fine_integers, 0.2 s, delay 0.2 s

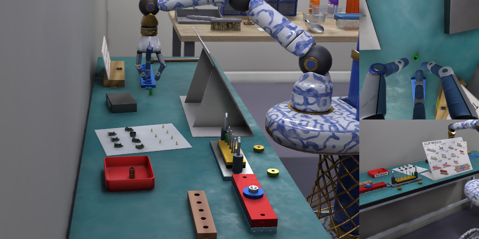R 604 -214 73, 1 0 -100, 78 -63 1, 22, tips 0 -34 147, 11 6 146, -10 6 146. Base. Camera 971 1762 623, -23 -91 -34, -97 23 2
60432,-21367,7340,28295,13530,112,2241,0,-3369,14662,1059,636,14644,-975,622,14633,0,0,0

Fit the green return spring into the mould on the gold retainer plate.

60379,-21300,6485,28316,13471,133,2210,0,-3447,14646,1029,628,14632,-912,673,14622,5,-11,-1
